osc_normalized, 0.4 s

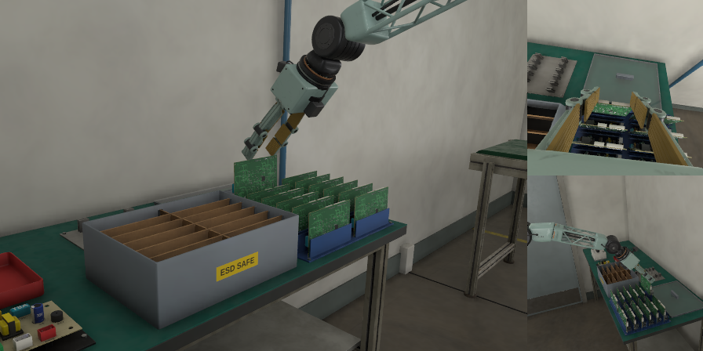R 1276 -67 943, 63 1 -78, 1 -100 0, 74. Base. Camera 464 761 1160, 68 -70 -24, -71 -70 2

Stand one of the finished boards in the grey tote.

[-0.071, 0.406, 0.308, 0.001, -0.013, -0.009, 0.25, 0.000, 0.000, 0.000]
